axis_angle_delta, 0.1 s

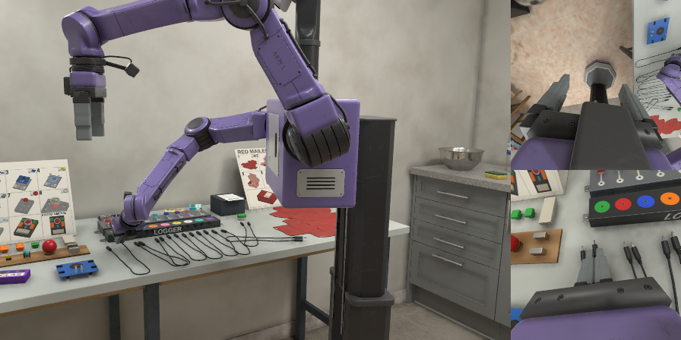R 589 -337 41, 39 -65 -65, -85 -52 0, 5. L 537 151 428, 0 0 -100, 0 -100 0, 94. Base. Camera 284 1118 503, -10 -98 -16, -100 9 1

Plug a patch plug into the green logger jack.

right position: 0.3 -1.2 3.1; rotation: 0.86 0.50 -0.10 19.5; gripper: 0.0
left position: 0.0 0.0 0.0; rotation: 0.79 -0.60 0.07 0.1
base: 0.0 0.0 0.0
